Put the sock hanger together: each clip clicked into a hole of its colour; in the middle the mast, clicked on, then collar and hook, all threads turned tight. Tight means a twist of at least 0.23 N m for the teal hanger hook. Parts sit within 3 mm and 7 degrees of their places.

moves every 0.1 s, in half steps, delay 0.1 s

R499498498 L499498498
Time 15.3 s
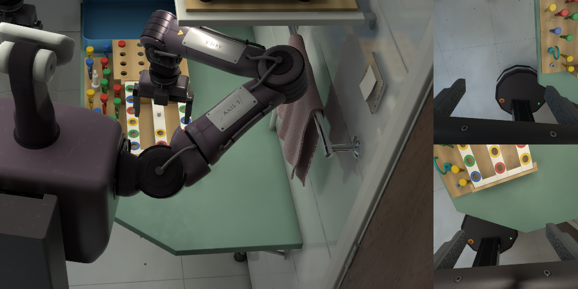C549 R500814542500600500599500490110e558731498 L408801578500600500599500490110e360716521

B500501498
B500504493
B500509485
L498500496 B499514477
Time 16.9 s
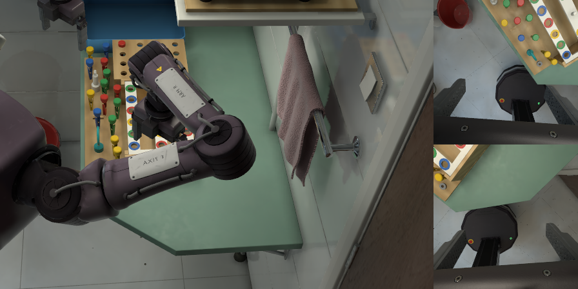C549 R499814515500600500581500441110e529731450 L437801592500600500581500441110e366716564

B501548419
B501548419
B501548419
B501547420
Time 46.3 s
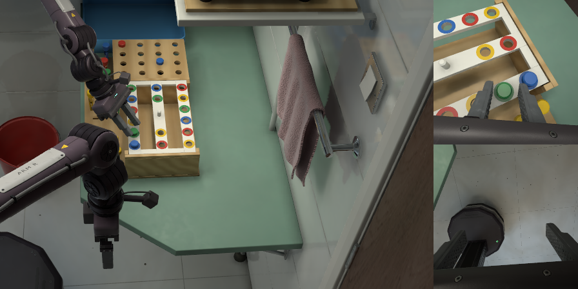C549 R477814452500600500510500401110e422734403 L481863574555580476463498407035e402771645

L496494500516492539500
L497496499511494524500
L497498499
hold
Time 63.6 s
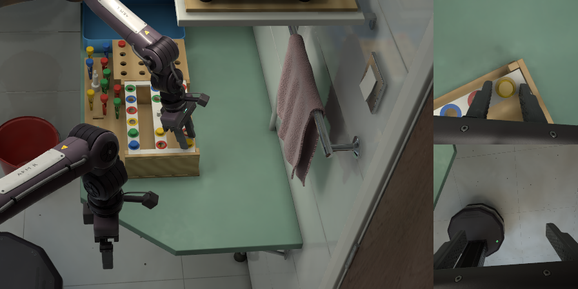C549 R477814452500600500510500401110e422734403 L519866568531594486460500408037e439771616

hold
L493474503
L486454509500498500500
L461460525
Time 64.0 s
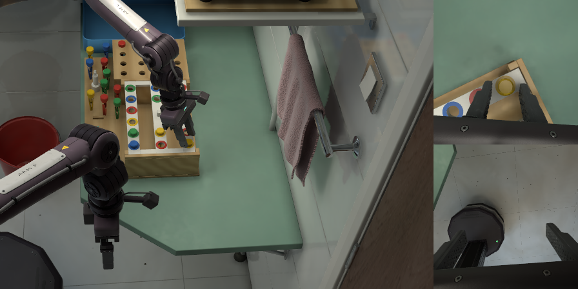C549 R477814452500600500510500401110e422734403 L518863568532594486460500408037e438771617

L435478544e457484558
L422492555500498500500e446488563
L420498555e441494559
L419500554e439494553
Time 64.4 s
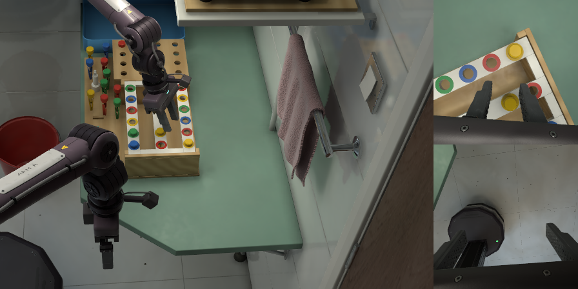C549 R477814452500600500510500401110e422734403 L504859578532594487461500408037e429767629

L418500552501498502500
L419498554
L421498553
L419500554500498500500
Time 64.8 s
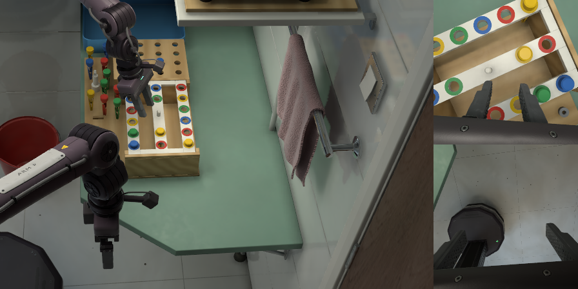C549 R477814452500600500510500401110e422734403 L487858590532594488462501407037e413765641

L418500552
L419500554498498501500
L421502553
L422508550500498500500
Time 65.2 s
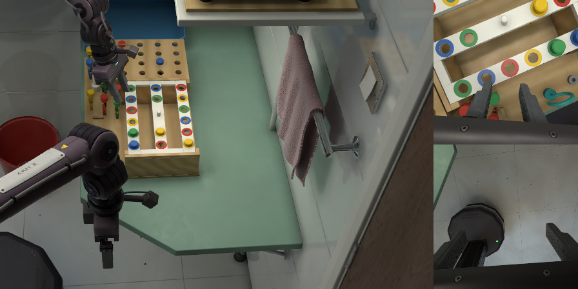C549 R477814452500600500510500401110e422734403 L469859602532594488464500407037e392765649

L431516546
L455530530
L479538512
L495524503
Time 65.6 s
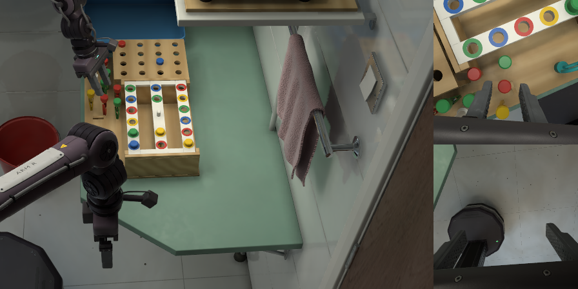C549 R476814452501600500510500401110e422734403 L456864610532594488464500407037e375765651

L500506500
hold
hold
hold
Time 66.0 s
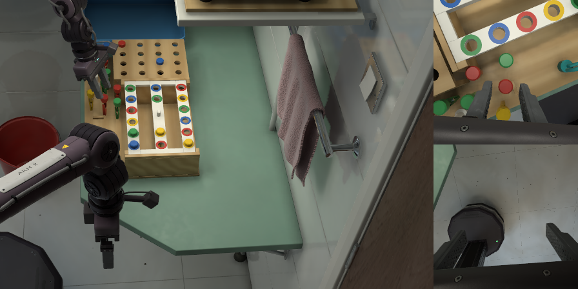C549 R477814452500600500510500401110e422734403 L456866610532594488464500407037e376765651

hold
L499498498
hold
hold
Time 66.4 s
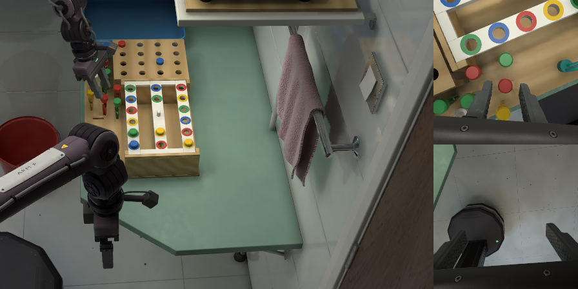C549 R477814452500600500510500401110e422734403 L456866610532594488465500407037e376765651

L499498498
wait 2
L497520499500498500463
L499538498
L500528500
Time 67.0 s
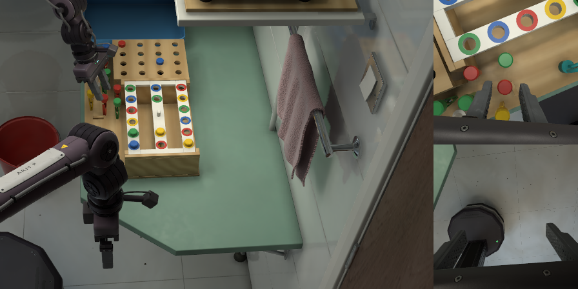C549 R477814452500600500510500401110e422734403 L456869610532594488465500406037e377765651

L498508501
hold
hold
hold
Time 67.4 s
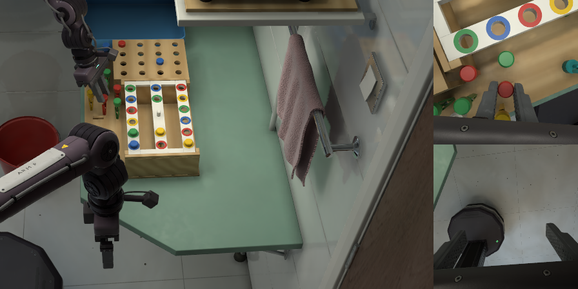C549 R477814452500600500510500401110e422734403 L457871610532594488465500406022e379766651

hold
L500474500
L500446500
L497422499
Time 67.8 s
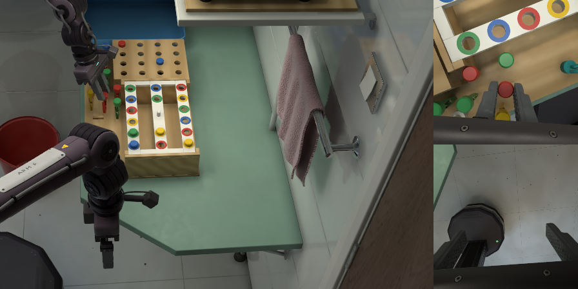C549 R477814452500600500510500401110e422734403 L457867610532594488465500406021e378766651

L498406496
L503402492
L513410485
L536440463
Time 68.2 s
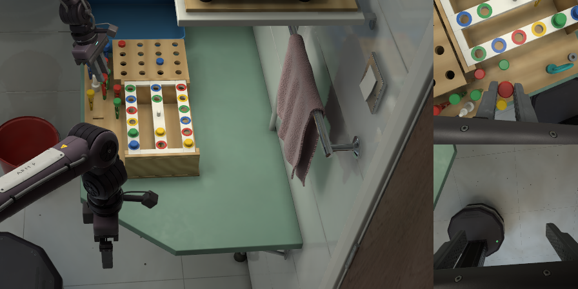C549 R476814452501600500510500401110e422734403 L457847609532594488465500406021e371763651

L560472439e601492499
L571490429e619488490
L571498427e615488477
L567500426
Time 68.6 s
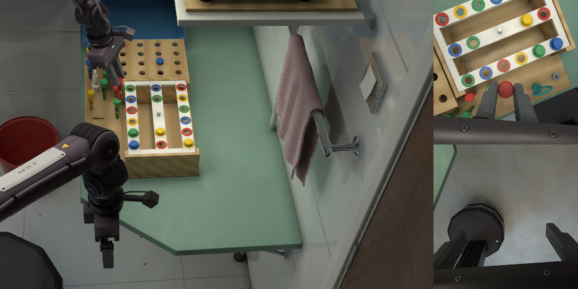C549 R477814452500600500510500401110e422733403 L471842596531594488465500406021e389761650

L566498429
L566498429
L568500428
L568500428
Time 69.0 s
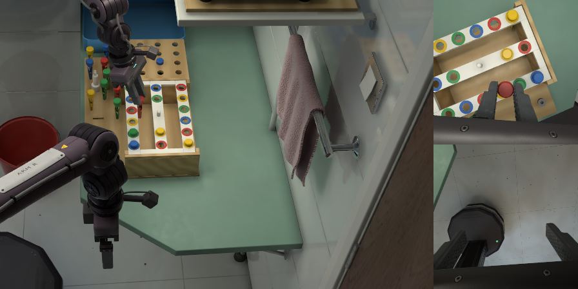C549 R477814452501600500510500401110e422734403 L486842580532594488465500406021e411761642

L563500433e580496440
L549500448
L532498465
L514498482
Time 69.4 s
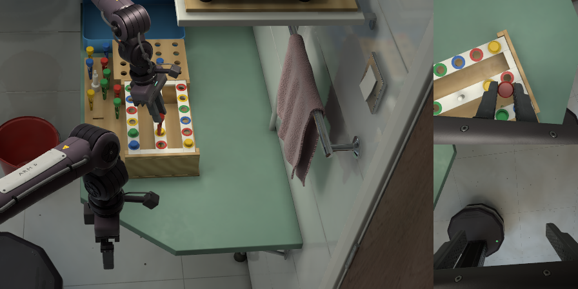C549 R477814452500600500510500401110e422733403 L499843567531594488465500406021e428760630

L503498496
hold
hold
hold
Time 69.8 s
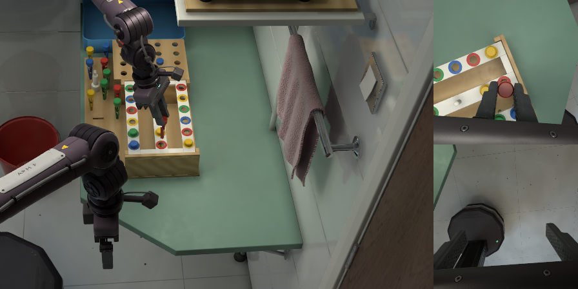C549 R477814452501600500510500401110e422733403 L501842565532594488465500406021e430760628

hold
L496498502
L497498504
hold
hold
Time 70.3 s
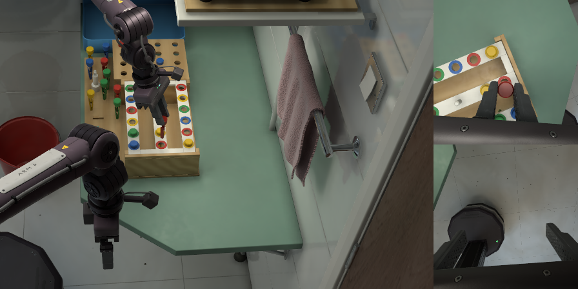C549 R477814452500600500510500401110e422733403 L501842566532594488465500406021e430760628

hold
L496522500500502500500
L494548501
L494568501
L496574502
